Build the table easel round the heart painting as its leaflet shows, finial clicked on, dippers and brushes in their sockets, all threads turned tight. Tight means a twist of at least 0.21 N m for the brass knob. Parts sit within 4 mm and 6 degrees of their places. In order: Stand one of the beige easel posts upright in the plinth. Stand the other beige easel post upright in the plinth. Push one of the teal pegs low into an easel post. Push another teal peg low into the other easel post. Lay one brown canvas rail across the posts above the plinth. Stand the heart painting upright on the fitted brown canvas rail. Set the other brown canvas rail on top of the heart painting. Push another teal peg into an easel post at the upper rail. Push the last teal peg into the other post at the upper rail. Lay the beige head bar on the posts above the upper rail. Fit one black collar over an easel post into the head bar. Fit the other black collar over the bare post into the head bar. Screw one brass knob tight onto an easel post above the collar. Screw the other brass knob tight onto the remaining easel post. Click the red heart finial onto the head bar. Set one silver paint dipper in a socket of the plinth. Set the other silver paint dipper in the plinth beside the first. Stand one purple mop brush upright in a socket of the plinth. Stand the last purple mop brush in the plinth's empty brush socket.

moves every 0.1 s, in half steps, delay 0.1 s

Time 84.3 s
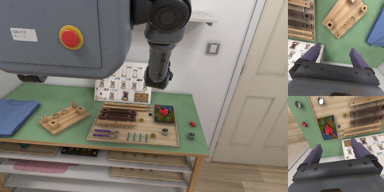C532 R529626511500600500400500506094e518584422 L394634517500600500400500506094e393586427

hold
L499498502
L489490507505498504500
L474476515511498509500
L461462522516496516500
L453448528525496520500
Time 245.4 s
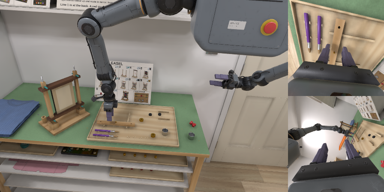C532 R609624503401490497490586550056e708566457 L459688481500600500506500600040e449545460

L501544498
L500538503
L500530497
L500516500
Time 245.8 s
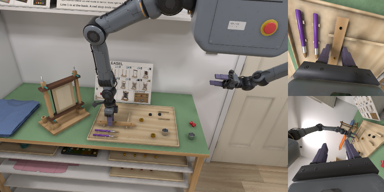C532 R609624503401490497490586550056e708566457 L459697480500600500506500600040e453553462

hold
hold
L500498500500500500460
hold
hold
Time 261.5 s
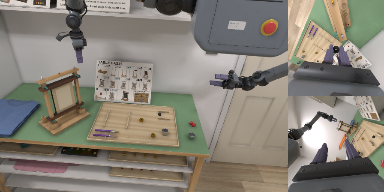C532 R609624503400490497490586550056e708566457 L413606504500600501460500592020e441502444

L462518499
L486528498
L497520500
L499506502
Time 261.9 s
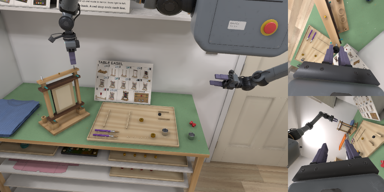C532 R609624503400490497490586550056e708566457 L406610504500600500461500592020e441506447

hold
hold
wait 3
L502508501
L500514503500500497500
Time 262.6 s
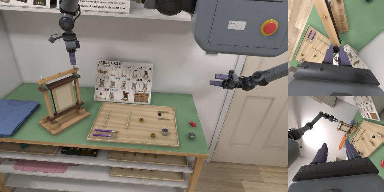C532 R609624503401490497490586550056e708566457 L406610504500600500461500592020e441506448

L500516500
L500512500
L500508500
hold
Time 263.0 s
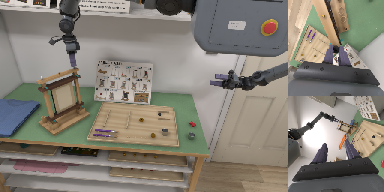C532 R609624503401490497490586550056e708566457 L406613504501600500461500592020e441508449

hold
hold
L500508500
L500518500
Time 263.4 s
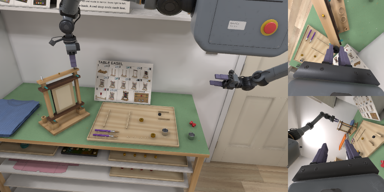C532 R609624503401490497490586550056e708566457 L406613504501600500461500592020e441509449

L500522500
L500520500500500500516
L500512500
hold
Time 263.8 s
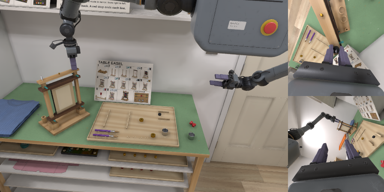C532 R609624503401490497490586550056e708566457 L406618504501600500461501592020e441511451

hold
hold
hold
hold
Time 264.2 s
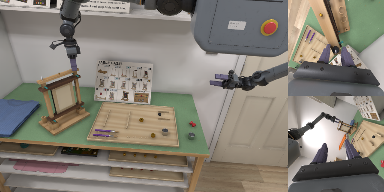C532 R609624503401490497490586550056e708566457 L406618504501600500461501592036e441511451

hold
L500484500
L503464500
L516448500500496500500
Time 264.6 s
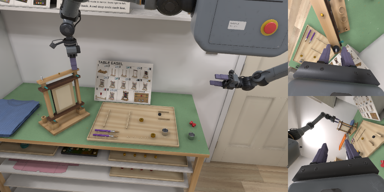C532 R609624503400490497490586550056e708566457 L406615504501600500461500592036e441510450

L537450502500492500500
L567482504500488500500
L593520504500488500500
L603542505500488500500
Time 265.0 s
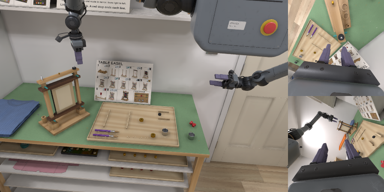C532 R609624503401490497490586550056e708566457 L417609505500600500455500589036e441503445

L601548506500488500500
L600550505498488499500
L598550504500488497500
L596550504501490498500
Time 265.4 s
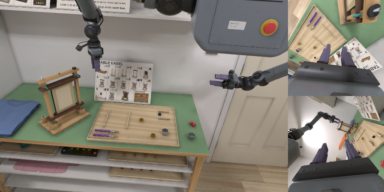C532 R609624503401490497490586550056e708566457 L440620506500600500446500584036e441505446

L596552504500490500500
L597554505500490500500
L594556506500490500500
L594556506500490500500
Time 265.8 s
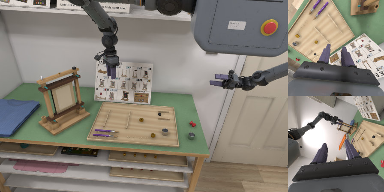C532 R609624503401490497490586550056e708566457 L462632507500600500440500580036e441514452

L596556504500490500500
L594556506500490500500
L594556506500490500500e523566545
L593558504500490500500e530566548
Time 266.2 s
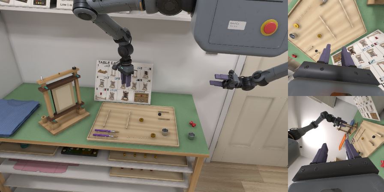C532 R609624503401490497490586550056e708566457 L483644508500600500434500575036e444528461

L591558506500490500500
L591560503500490500500
L591562503500488500500
L590562505500488500500
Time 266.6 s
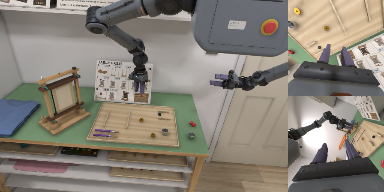C532 R609624503401490497490586550056e708566457 L503658509500600500428500569036e452544471

L590562505500490500500
L588564503500490500500
L586566504500488500500
L580566504500488500500e569558523
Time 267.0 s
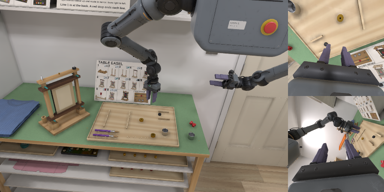C532 R609624503401490497490586550056e708566457 L523672510500600499422500563036e466560479

L571564505500488500500e566550521
L549550504503490500500
L528534500502494501500
L510518501500496500500
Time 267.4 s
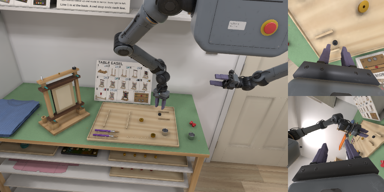C532 R609624503400490497490586550056e708566457 L537685510500600500417500556036e480572483

hold
hold
hold
hold
hold
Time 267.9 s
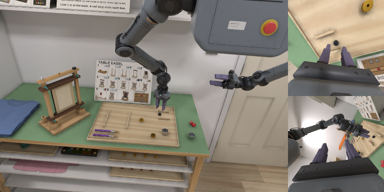C532 R609624503401490497490586550056e708566457 L538686511500600500416500555036e482573483

hold
L500516500
L500532500500502500500
L501542498
L500546500
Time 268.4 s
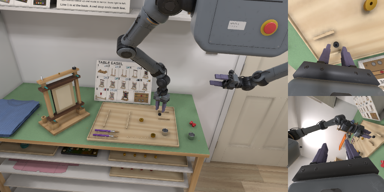C532 R609624503400490497490586550056e708566457 L538691511500600500417500555036e483575482

L500540500
L500528500
L499514502
hold
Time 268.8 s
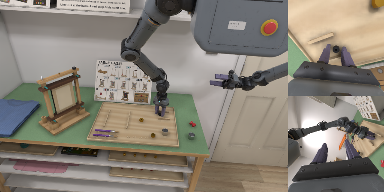C532 R609624503400490497490586550056e708566457 L537699511500600500417500556036e488578482

hold
L500500500500500500464
hold
hold
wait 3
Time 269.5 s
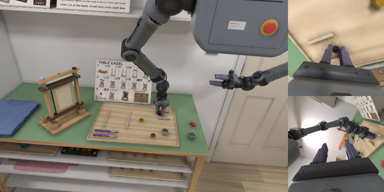C532 R609624503401490497490586550056e708566457 L538699511500600500417500556022e489579482

hold
hold
L500484500
L500466500
L494444501
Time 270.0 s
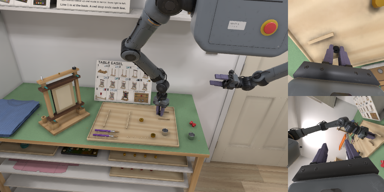C532 R609624503400490497490586550056e708566457 L538698511500600500417500556021e488578482

L487426497500498500500e452466502
L462422489500494500500e437456494
L436426483500492500500e427448481
L420434478500492500500
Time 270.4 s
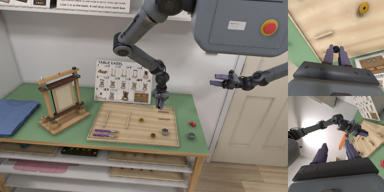C532 R609624503400490497490586550056e708566457 L534683510500600500416500554021e477571481

L415442477500492500500
L414444475497492500500
L412446474497492500500
L411448475500492500500
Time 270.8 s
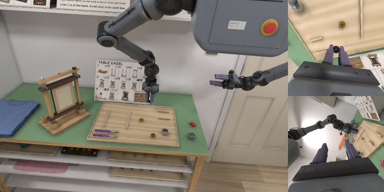C532 R609624503400490497490586550056e708566457 L516669505500600500413500548021e460557474

L411450475500492500500
L411450475500494500500
L411450475500494500500
L410450474500494500500
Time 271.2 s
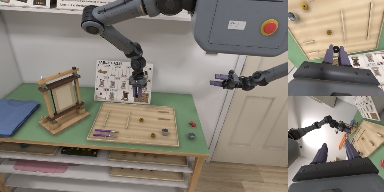C532 R609624503400490497490586550056e708566457 L496657499500600500410500543021e448541464

L410450474500494500500
L410452474500492500500
L410452477500492500500
L410452474498494499500
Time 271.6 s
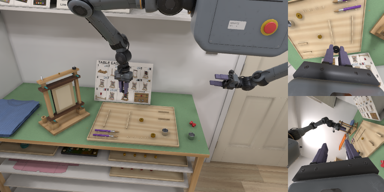C532 R609624503400490497490586550056e708566457 L475646493500600500408499538021e442521455

L410454474498494499500
L408454476500494500500e501434462
L408454476500494500500
L407456474500492500500
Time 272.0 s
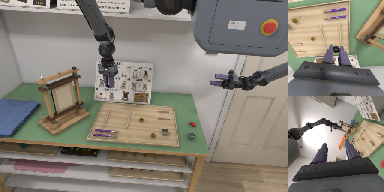C532 R609624503400490497490586550056e708566457 L455635488500600500406500534021e441504447

L408456473500492500500
L408456473500494500500
L407456474500494500500
L407456474500494500500
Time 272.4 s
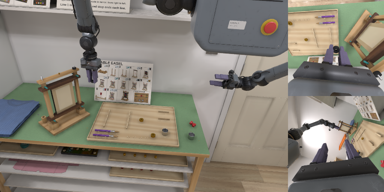C532 R609624503400490497490586550056e708566457 L434625482500600500404500529021e443493441

L407458474499494502500
L407458474499492502500
L407460474500492500500
L405460473502492501500
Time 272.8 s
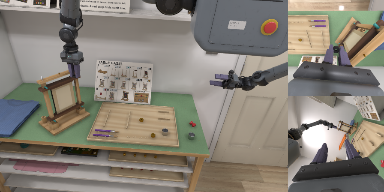C532 R609624503400490497490586550056e708566457 L414615477500600499403500524021e444488438

L405462473502494501500
L405466473500492500500
L405472473499492502500
L417488478499492502500
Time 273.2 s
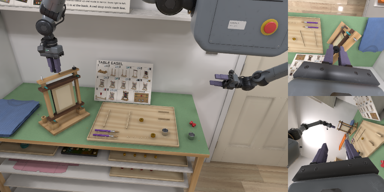C532 R609624503400490497490586550056e708566457 L392607471500600500402500518021e444488439

L434508482500492500500
L462524489500494500500
L485528496
L498518499
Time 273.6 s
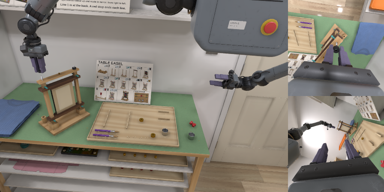C532 R609624503400490497490586550056e708566457 L378607467501600500401501513021e442497444

L500506500
hold
hold
hold
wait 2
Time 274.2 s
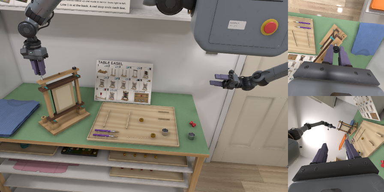C532 R609624503401490497490586550056e708566457 L377610466500600500401500512021e442499444

L502508501
L502514501
L503516500
L500512500
L500508500
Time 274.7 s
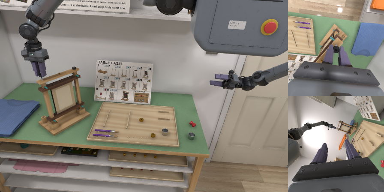C532 R609624503400490497490586550056e708566457 L378612467500600500401500512021e441500445

hold
hold
hold
L500508500
L500518500
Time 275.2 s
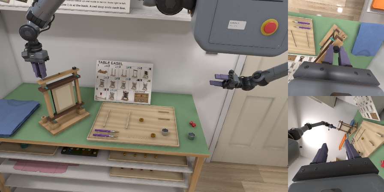C532 R609624503401490497490586550056e708566457 L378613466500600500401500512021e441501445

L500522500
L500520500500500500516
L500512500
hold
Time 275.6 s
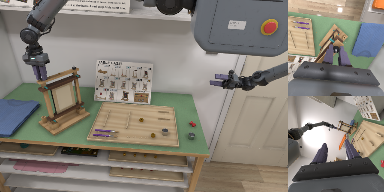C532 R609624503401490497490586550056e708566457 L378617467500600500401500512021e441504446

hold
hold
hold
hold
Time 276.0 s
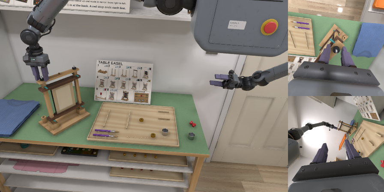C532 R609624503400490497490586550056e708566457 L378618467500600500401500512037e441505446

hold
hold
L500484500
L502464501
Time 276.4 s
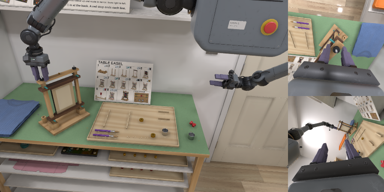C532 R609624503401490497490586550056e708566457 L378618467500600500401500512037e441505446

L504438501
L519424503500500500505
L551436511
L584464518500498500500
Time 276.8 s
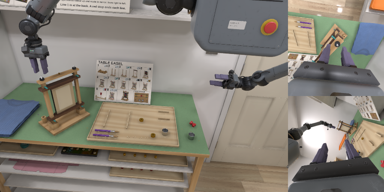C532 R609624503401490497490586550056e708566457 L380605467500600500401500512037e443494442

L603496520
L606518520
L604532522500498497500
L600536521
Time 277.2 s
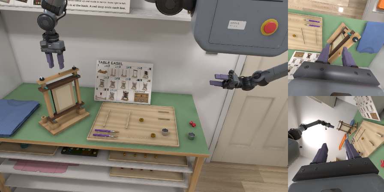C532 R609624503401490497490586550056e708566457 L400603471499600500401499512042e446483434

L600542521
L598546519
L598550519500498500500
L596552520
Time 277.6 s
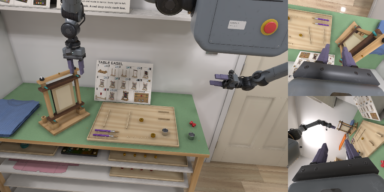C532 R609624503401490497490586550056e708566457 L423612476500600500401500511042e446484433

L593554520
L593554520
L592556517501498498500
L590560517
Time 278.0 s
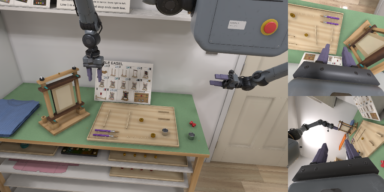C532 R609624503401490497490586550056e708566457 L444624480500600500400500510042e443492438

L590562517
L588562519
L587564518
L585566516500498500500
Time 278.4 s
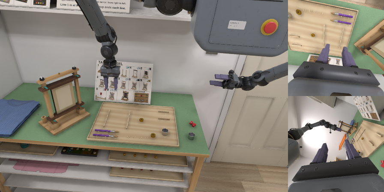C532 R609624503401490497490586550056e708566457 L464638484500600500400500509042e441507447

L584568518
L582570517
L580572517
L577576514500498500500
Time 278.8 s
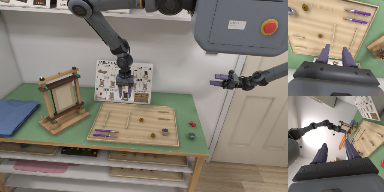C532 R609624503401490497490586550056e708566457 L483653488500600500400500508042e443527457

L574580515
L567582514
L555584512
L545584509500498500500e547570528
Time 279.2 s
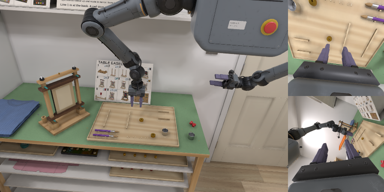C532 R609624503400490497490586550056e708566457 L499671491500600500400500507042e451548465

L529564506
L515540504
L503520500
hold
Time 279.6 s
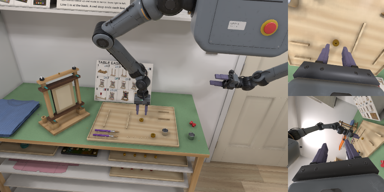C532 R609624503401490497490586550056e708566457 L506686492500600500400500506042e460560469

hold
L500500500
hold
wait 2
L500514500
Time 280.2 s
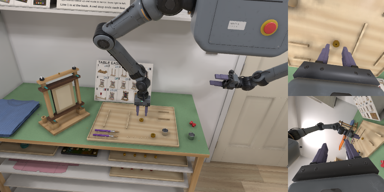C532 R609624503401490497490586550056e708566457 L506687492500600500400500506042e460560469

L500530500
L501542498
L500544500
L500538500
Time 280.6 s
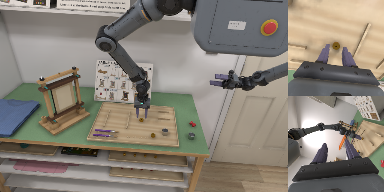C532 R609624503400490497490586550056e708566457 L506692492500600500400500506042e463564470

L500528500
L499514502
L500504500
hold
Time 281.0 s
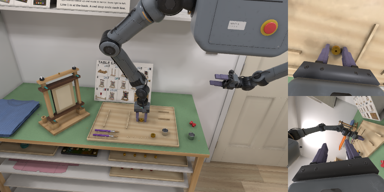C532 R609624503400490497490586550056e708566457 L506699492500600500400500506042e466568470

L500500500502500501460
hold
hold
hold
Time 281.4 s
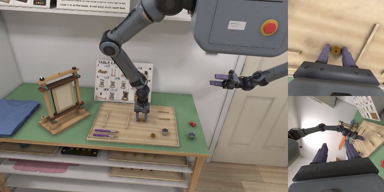C532 R609624503401490497490586550056e708566457 L506699492500600501400500506042e466568470

hold
hold
hold
hold
L500484500
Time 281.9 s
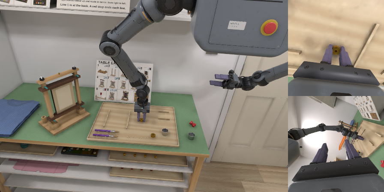C532 R609624503401490497490586550056e708566457 L506699492500600501400500506026e466568470

L500462500
L497440500500498500500
L497422500498496499500e462450499
L496406502498492499500e459440500
